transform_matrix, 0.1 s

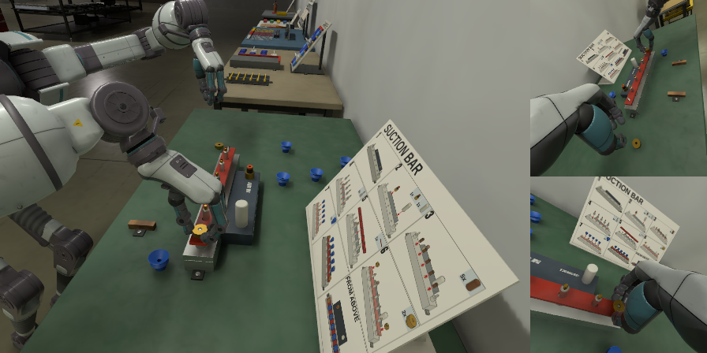R 828 -70 91, 0 0 -100, 100 3 0, 17, tips 18 37 152, 34 75 154, 9 76 154. L 613 389 185, 0 1 -100, -87 49 0, 18, tips 21 -39 153, 34 -77 155, 9 -77 154. Base. Camera 1069 -444 497, -25 80 -54, 94 33 5
right matrix: -0.033 0.999 -0.004 0.828 0.999 0.033 0.003 -0.070 0.003 -0.004 -1.000 0.091; gripper: 0.017; thumb: 0.018 0.037 0.152; index: 0.034 0.075 0.154; middle: 0.009 0.076 0.154
left matrix: -0.495 -0.869 0.000 0.613 -0.869 0.495 0.009 0.389 -0.008 0.004 -1.000 0.185; gripper: 0.018; thumb: 0.021 -0.039 0.153; index: 0.034 -0.077 0.155; middle: 0.009 -0.077 0.154
base: 0.000 0.000 0.000

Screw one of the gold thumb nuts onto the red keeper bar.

right matrix: 0.201 0.980 -0.003 0.829 0.980 -0.201 0.004 -0.071 0.003 -0.004 -1.000 0.092; gripper: 0.003; thumb: 0.026 0.061 0.144; index: 0.032 0.061 0.149; middle: 0.008 0.064 0.149
left matrix: -0.495 -0.869 0.000 0.613 -0.869 0.495 0.010 0.388 -0.008 0.004 -1.000 0.185; gripper: 0.019; thumb: 0.021 -0.038 0.153; index: 0.033 -0.077 0.155
